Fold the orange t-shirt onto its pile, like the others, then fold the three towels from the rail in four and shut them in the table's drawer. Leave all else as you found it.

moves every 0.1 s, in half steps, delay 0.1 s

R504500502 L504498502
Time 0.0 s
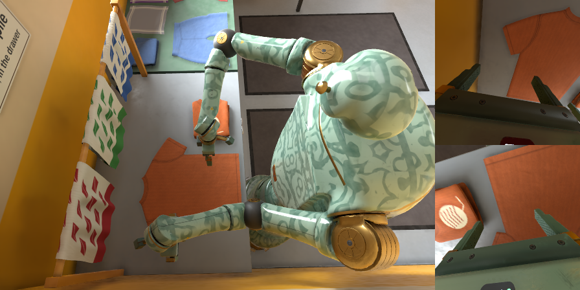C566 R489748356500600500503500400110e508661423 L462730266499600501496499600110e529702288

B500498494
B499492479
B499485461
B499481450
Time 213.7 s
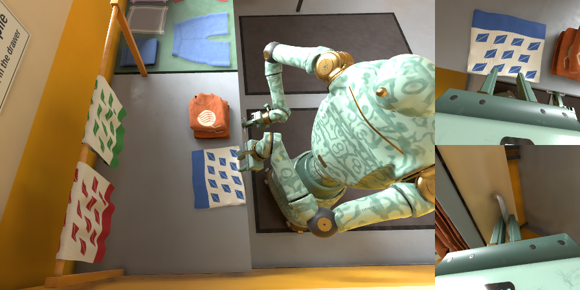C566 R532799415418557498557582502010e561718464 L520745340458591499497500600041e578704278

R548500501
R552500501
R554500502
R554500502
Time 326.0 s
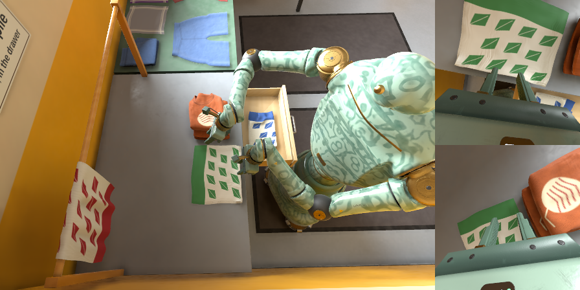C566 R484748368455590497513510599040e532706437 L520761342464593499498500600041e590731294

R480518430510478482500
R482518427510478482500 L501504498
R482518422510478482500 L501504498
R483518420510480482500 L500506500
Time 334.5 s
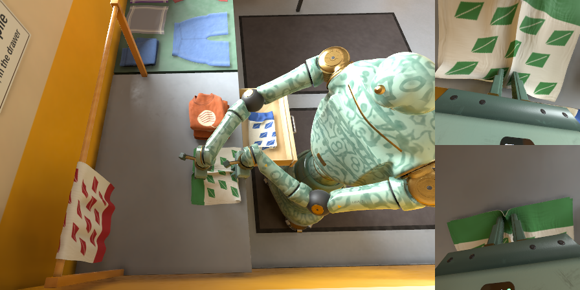C566 R472777341476597500499500600028e532713396 L514776342469595499500500600028e588730298

R502500501500500500510 L503502499500500500510
R502498501 L502498501
R502496501500500500508 L502496501500500500508
R500496500 L502496501
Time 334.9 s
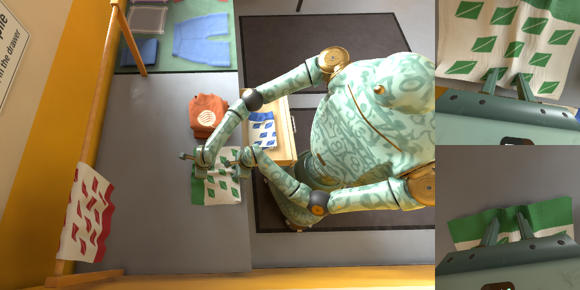C566 R473776342476597499499500600046e532713397 L515775342469595500500500600046e588730298

R500496500500500500504 L502498501500500500504
L502498501
R502500501
hold
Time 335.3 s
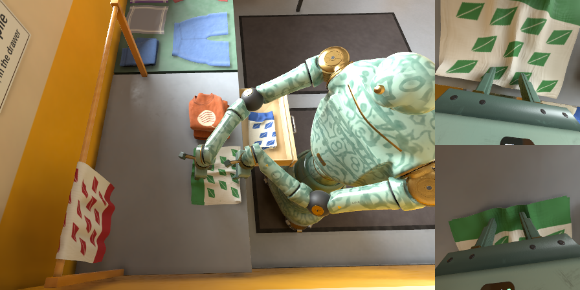C566 R473775342476597499499500600050e531713397 L515775342469595500500500600050e588730297

hold
hold
R501502498500500500506 L497502501500498500506
R502500496500500500510 L493502501500498500510
R503502497 L491502500
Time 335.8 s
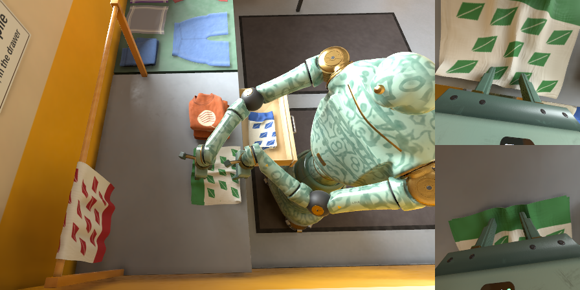C566 R473775341476597500499500600060e531713397 L515775342469595499499500600060e588729298

R503504499 L494504499
R500506500 L496506498
R500506500
L500504500
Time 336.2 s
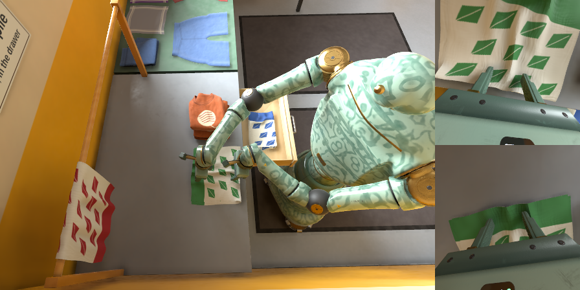C566 R473776341476597500499500600060e532713397 L513775342469595499499500600060e587729299

hold
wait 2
R500504500 L500504500
R500508500 L500508500
R498510499 L497510501
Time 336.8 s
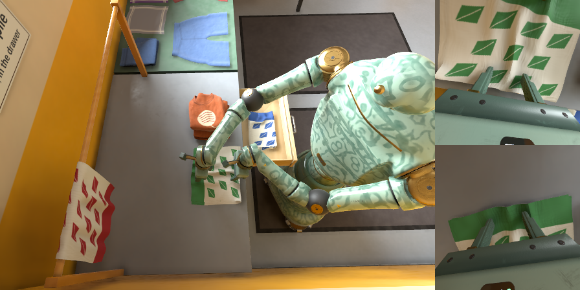C566 R473776341476597499499500600060e532713397 L513776342469595499499500600060e587729299

R498510499 L497510501
R498510499 L498510499
R498512499
L498512499
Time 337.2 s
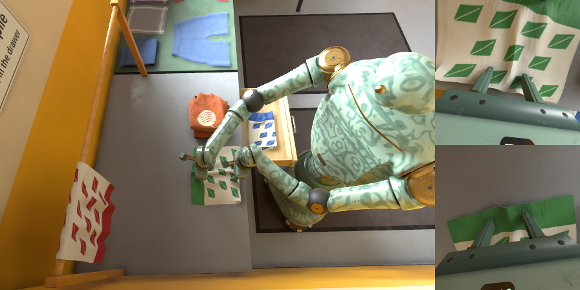C566 R473777341476597500499500600060e532713395 L513776342469595500499500600060e587728299

hold
hold
R498512499
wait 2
R498512499500500500494 L498512499498500499495
hold
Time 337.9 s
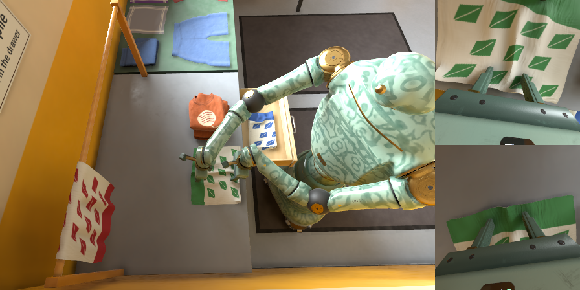C566 R473777341476597500499500600057e532713395 L513776342469595500499500600056e587729299

L498510499
hold
R499512502498500499495 L498512499498498499495
hold
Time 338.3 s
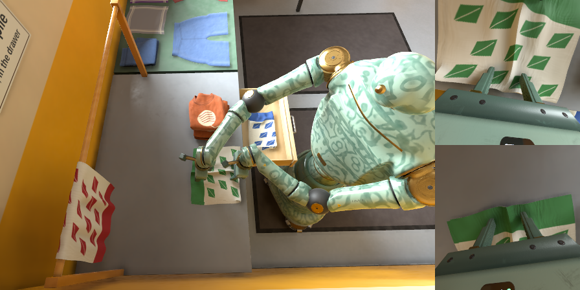C566 R473777341476597500499500600050e532713395 L513776342469595500499500600050e587728299

L499512497498500499500
hold
R498512499500500500495 L499512497498500499494
hold
hold
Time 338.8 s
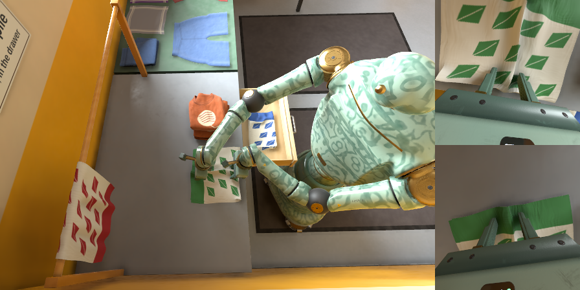C566 R473777341476597500499500600045e532713395 L513776342469595500499500600045e587728299

hold
R500512500498500499495 L499512497498500499495
hold
R500514500500500500500
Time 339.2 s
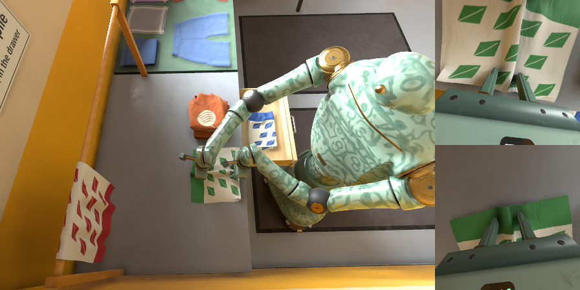C566 R473777341476597499499500600040e532713396 L513776342469595500499500600040e587728299

hold
R500512500500500500494 L499512497498500499495
hold
hold
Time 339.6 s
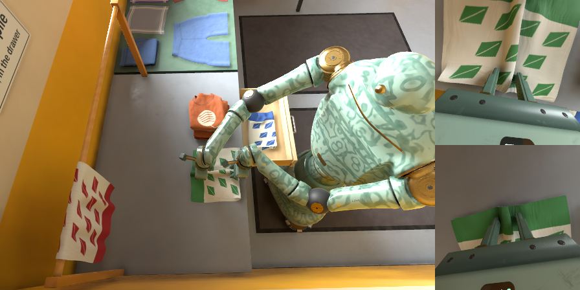C566 R473777341475597500499500600035e532713396 L513776342469595500499500600036e587728299

hold
R500514500498500499495 L500514496498498499494
hold
L499512497
R500512500
R500512500501500498494 L499512497498500499494
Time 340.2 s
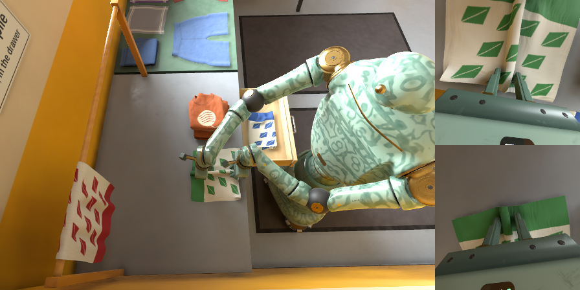C566 R473777341475597499499500600030e532713396 L513776342469595499498500600030e587728299

hold
L500514496
hold
R498514499500500500495 L500512496499500497495
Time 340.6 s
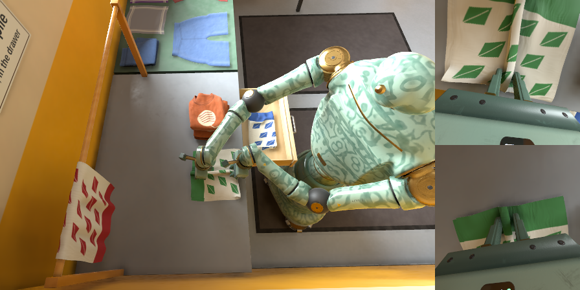C566 R473777341476597500499500600025e532713395 L513776342469595499499500600025e587728299

hold
R500512500
L499514497
R500512500500500500494 L499514497498500499494
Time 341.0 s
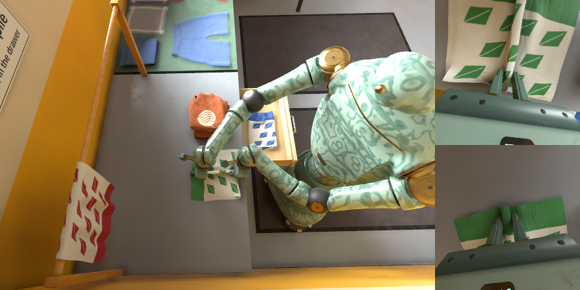C566 R473777341475597500499500600016e532713395 L513776342469595499499500600016e587728300

hold
R500514500 L500512496
hold
R500514500500500500492 L499512497500500500493
L499514497
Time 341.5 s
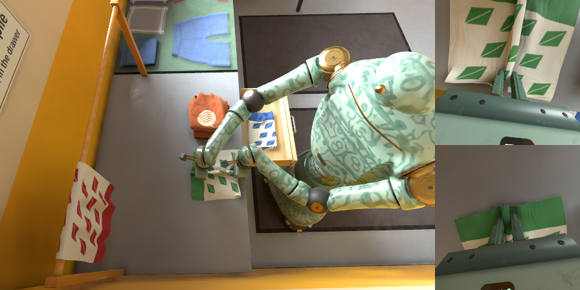C566 R473777341475597500499500600013e532713396 L513776342469595499499500600013e587728299

hold
R499512502
R499514502501500498493 L499512497499500497494
hold
hold
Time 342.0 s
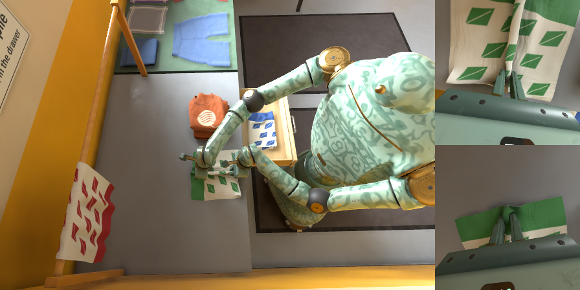C566 R473777341475597500499500600013e532713395 L513776342469595499499500600012e587728300

R499512502
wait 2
R499502502 L499504497
R499492502 L499492497
R499478502 L500480500
R502468501 L502472501
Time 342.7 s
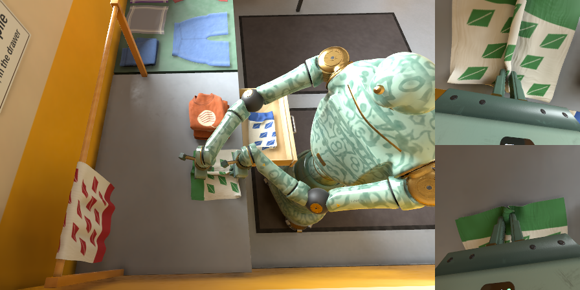C566 R472775341476597500499500600013e531713397 L512774342470595499499501600005e587728299

R500464500 L502466501499500502495
R500464500 L502464501
R501460498 L500460500
R500458500 L501458503
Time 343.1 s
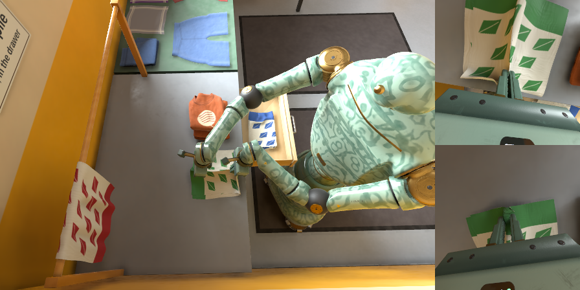C566 R473766341475597500499500600013e530710399 L512766342469595499499501600003e586727299

R499454502 L502456501
R499454502 L502454501
R502454501 L500454500
R501454498 L502456501
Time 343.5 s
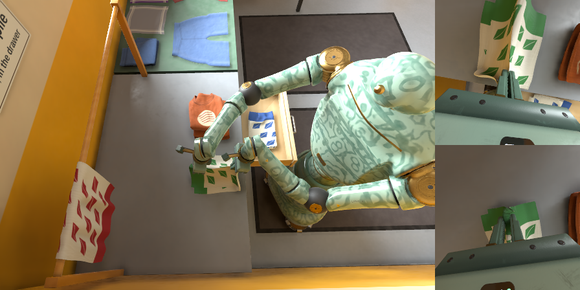C566 R473756341475597500499500600013e528706400 L513755342469595499499501600003e584724299

R500456500 L502456501e486478498
R500456500 L500456500e481470489
R499458502 L500460500e480466487
R502462501 L502464501e484470491
